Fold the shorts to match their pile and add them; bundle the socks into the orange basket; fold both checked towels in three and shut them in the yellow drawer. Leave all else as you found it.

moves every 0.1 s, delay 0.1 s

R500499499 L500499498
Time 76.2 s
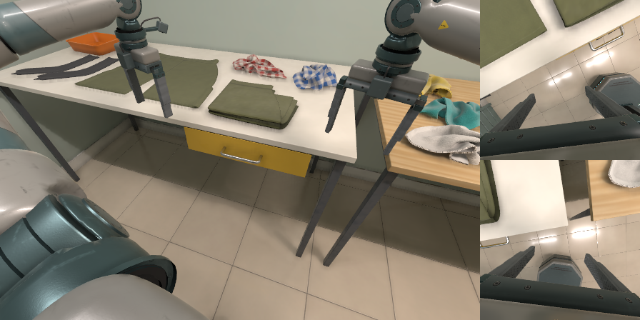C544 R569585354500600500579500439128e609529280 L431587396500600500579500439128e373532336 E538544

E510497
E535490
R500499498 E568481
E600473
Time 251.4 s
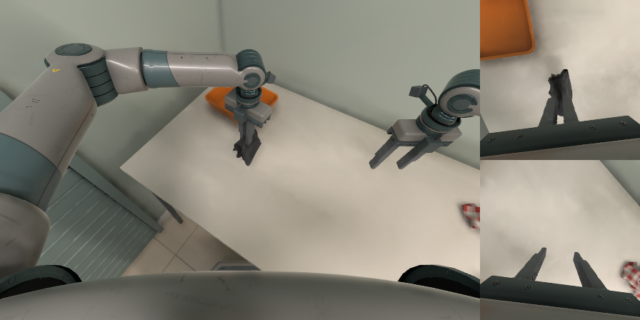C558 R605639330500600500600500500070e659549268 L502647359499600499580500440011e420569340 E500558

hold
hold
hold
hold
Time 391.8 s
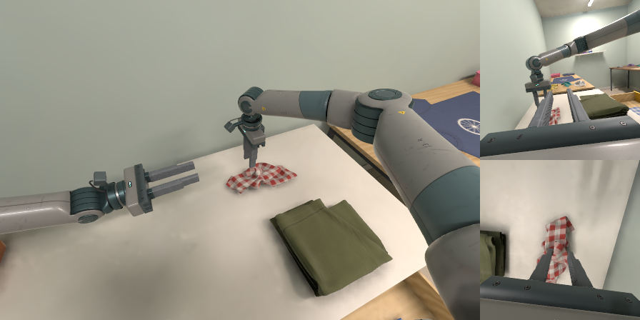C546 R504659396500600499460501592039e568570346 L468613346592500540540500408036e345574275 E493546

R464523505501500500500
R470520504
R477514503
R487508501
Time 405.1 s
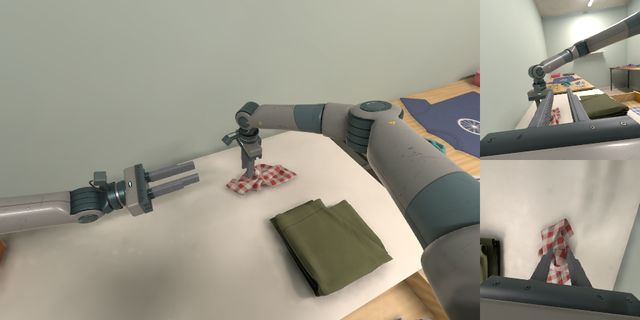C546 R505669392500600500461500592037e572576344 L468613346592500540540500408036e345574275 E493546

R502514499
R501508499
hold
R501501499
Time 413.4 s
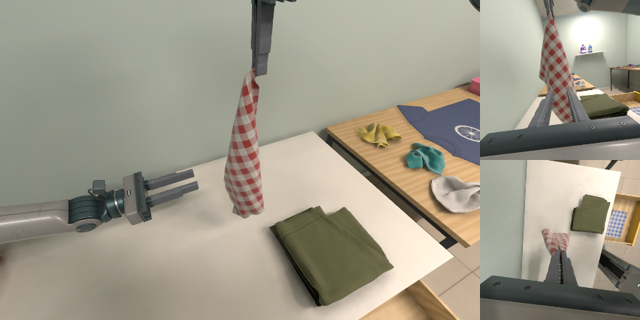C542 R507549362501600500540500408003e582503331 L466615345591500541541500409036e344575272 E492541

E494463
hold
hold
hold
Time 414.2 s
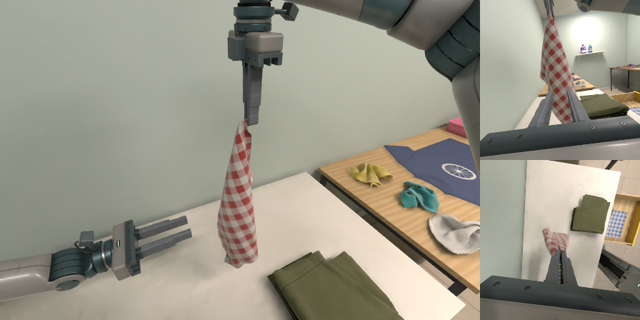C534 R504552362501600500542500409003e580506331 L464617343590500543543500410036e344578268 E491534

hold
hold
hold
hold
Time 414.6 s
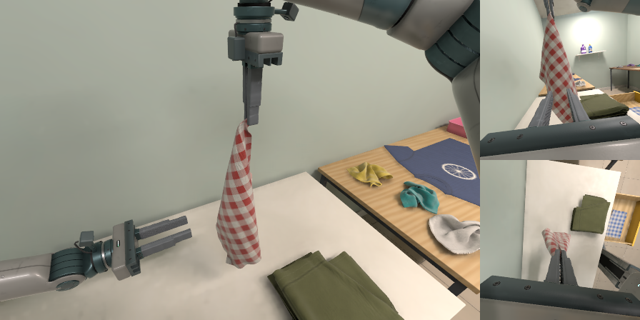C534 R504552362501600500542500409003e580506331 L464617343590500543543500410036e344578268 E491534

hold
hold
hold
hold
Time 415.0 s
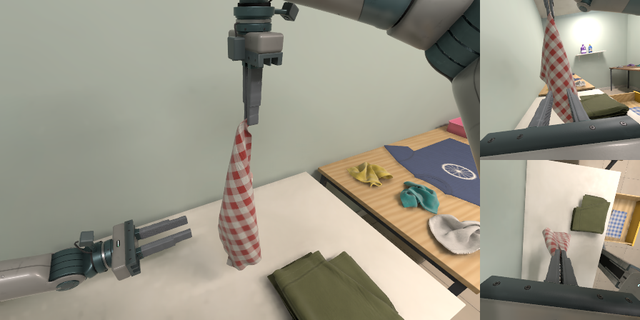C534 R504552362501600500542500409003e580506331 L464617343590500543543500410036e344578268 E491534

hold
hold
hold
hold
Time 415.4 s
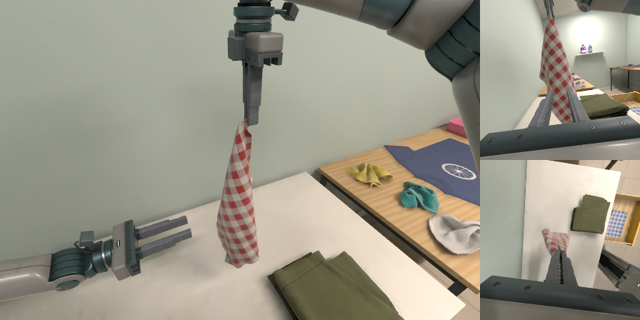C534 R504552362501600500542500409003e580506331 L464617343590500543543500410036e344578268 E491534

hold
hold
hold
hold
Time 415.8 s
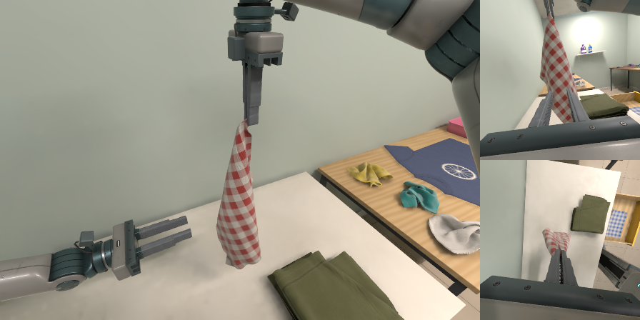C534 R504552362501600500542500409003e580506331 L464617343590500543543500410036e344578268 E491534

hold
hold
hold
hold
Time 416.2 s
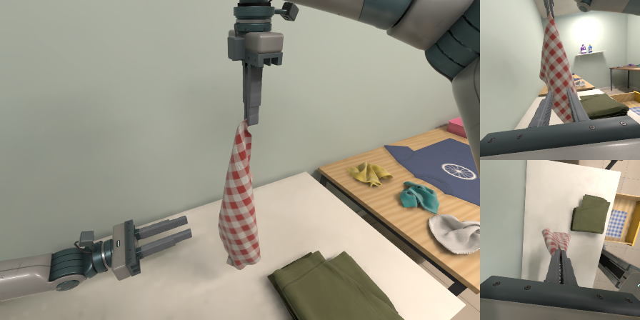C534 R504552362501600500542500409003e580506331 L464617343590500543543500410036e344578268 E491534

hold
hold
hold
hold
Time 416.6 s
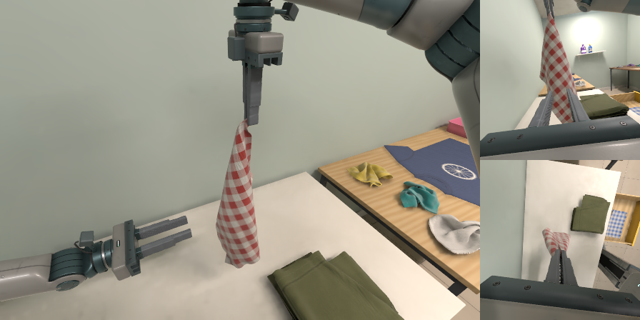C534 R504552362501600500542500409003e580506331 L464617343590500543543500410036e344578268 E491534

hold
hold
hold
hold
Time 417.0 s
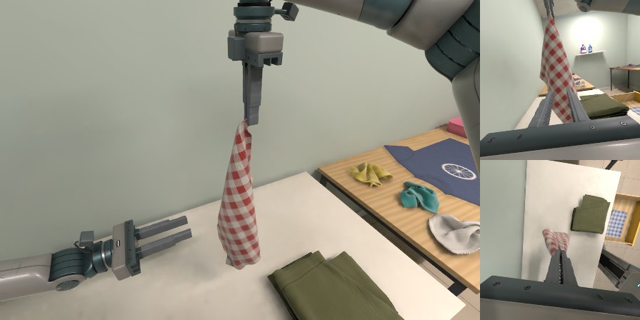C534 R504552362501600500542500409003e580506331 L464617343590500543543500410036e344578268 E491534

hold
R501499499500503500500 L502499498
R501499500500507500500 L502498498
R500499501500512500500 L503498497500499500500
R500499501500516501500 L503497496
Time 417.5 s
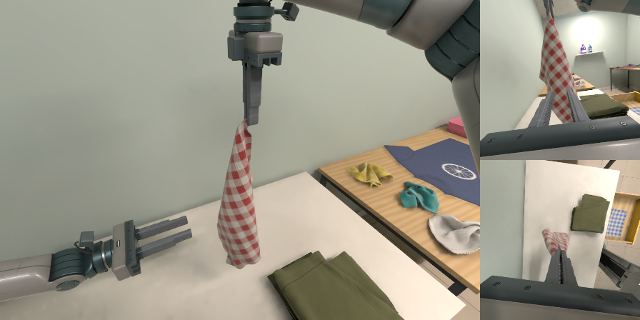C534 R504552362501600500538500407003e580506331 L464617343590500543543500410036e343579268 E491534

R500499502500519501500 L504497495500498500500
R500499502501521500500 L504496495
R500499503501523500500 L505496495500498501500
R499499503500523500500 L505496496
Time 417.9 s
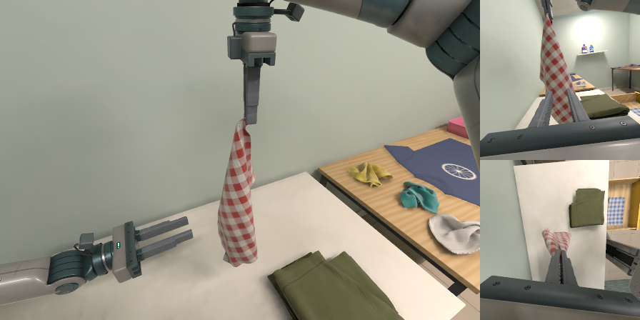C534 R503552363501600500516500401003e579505331 L465616342590500544544500410036e343580266 E491534

R499499503500524501500 L505496496500498500500
R499499503500523500500e494494498 L506496496500498500500
R499499503501523500500 L506497495500498500500
R499499502501523500500 L506496495500498500500
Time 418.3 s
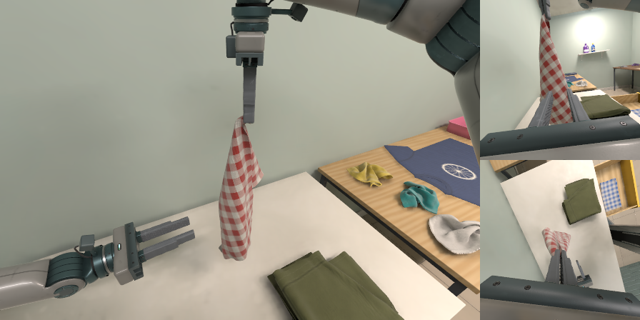C534 R502552364500600500487500401003e578502330 L467616341589500546546500411036e343583264 E491534

R499499502501524501500 L506496495500498500500
R499499503500524501500 L507496496
R500500503500523500500 L507496497500498500500
R499499503500523500500 L508496496
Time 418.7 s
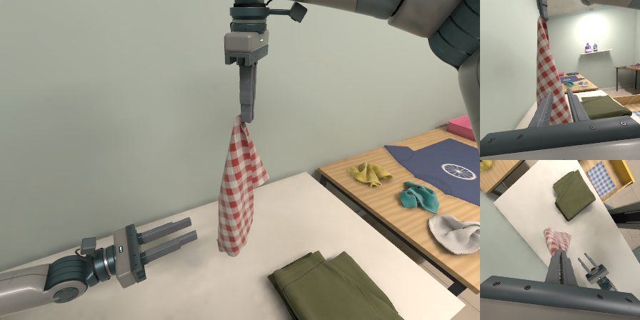C534 R502552366500600501463501407003e577501329 L468615340588500548548500412036e343586262 E491534

R499499503500523500500 L507496496500498500500
R499499503500523501500e494494497 L507496496500498500500
R500499503501523501500 L507496496500498500500
R500499503501524500500 L508495496501498500500
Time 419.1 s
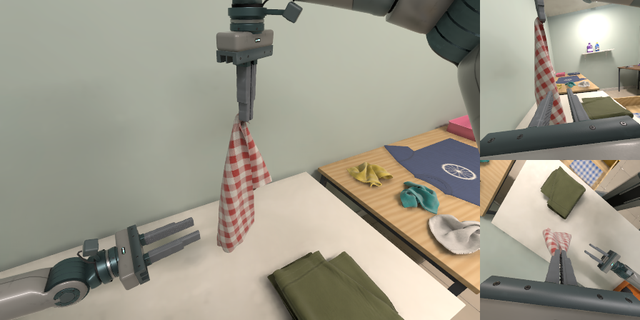C534 R501552367500600500436500423003e576499328 L470614339586500550550499414036e344592259 E491534

R500499503500524500500 L508495497500498500500e505519494
R499499503500523500500 L508495496500498500500
R499499503500523500500 L508495496500498500500
R499499503500523500500 L509495496e503502506
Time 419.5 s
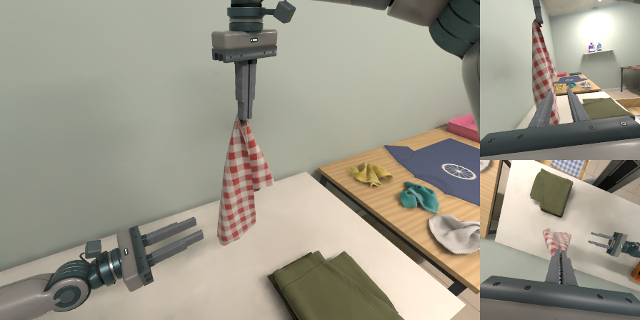C534 R500552369500600500417500444003e574497327 L472612338585500552552499415036e345598257 E491534

R499499503500524500500 L510495497501498500500e502494512
R500499503501523500500 L510496497500498500500e502491514
R500499503501523500500 L509496497500498500500e502489515
R499499502501523500500 L509496497500498501500e502489515
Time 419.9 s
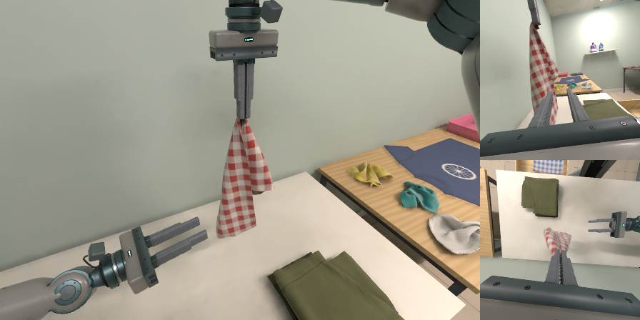C534 R500552370501600500405501470003e572495326 L475611337584500554554500416036e345595261 E491534

R499499502500524500500 L510495497500498501500e503491515
R499499503500524500500 L510495497500498500500e504492515
R500499504500523500500 L510496498500498500500
R500499503500523500500 L510496498
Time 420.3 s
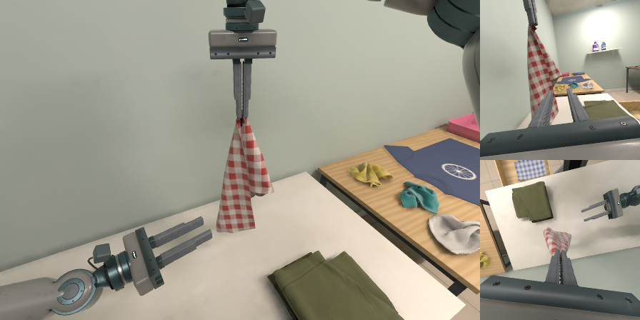C534 R499552371501600500400501495003e570494325 L478610337583500556556500417036e346592265 E491534

R499499503500523501500 L511495498500498500500
R499499503501523501500 L510495498
R499499503501523500500 L511495497500498500500
R500499502500523500500 L511496497
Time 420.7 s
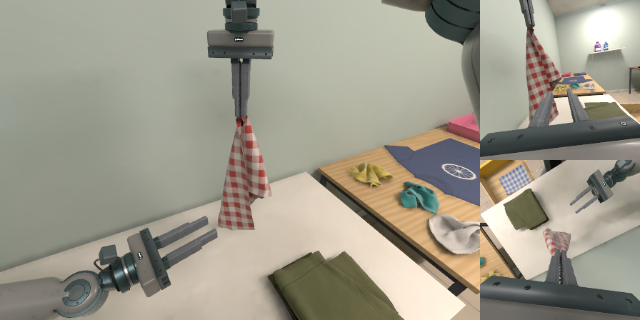C534 R498552373500600500403500522003e568492325 L481609336582500558558500418036e348591270 E491534

R500499502500522500500 L510496497500498501500
R500499502500520500500 L509496499
R500499502500516500500 L508497499
R500499501500512500500 L507498499500499500500
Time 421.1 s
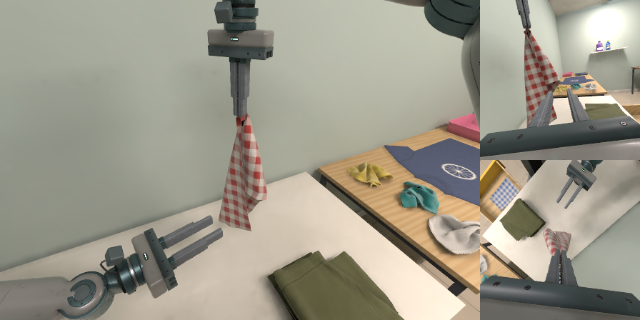C534 R498552374500600500412500547003e566491324 L484608336580501559559500420036e350589274 E491534

R500499500500507500500 L504498498
hold
hold
hold
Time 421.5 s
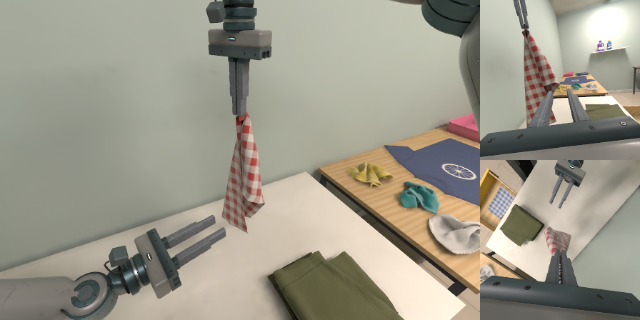C534 R497552375501600500418501557003e565491323 L485607336580501560560500420036e351589276 E491534

hold
hold
hold
hold
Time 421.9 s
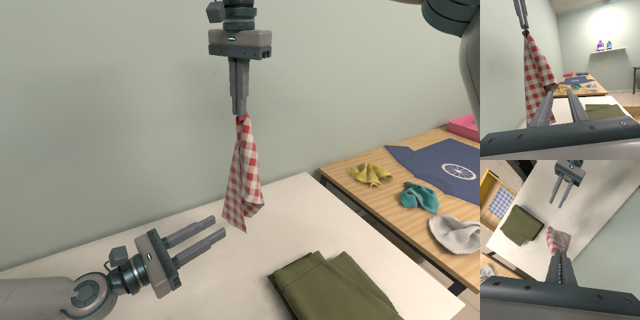C534 R497552375501600500418501557003e565491323 L485607336580501560560500420036e351589276 E491534

hold
hold
hold
hold
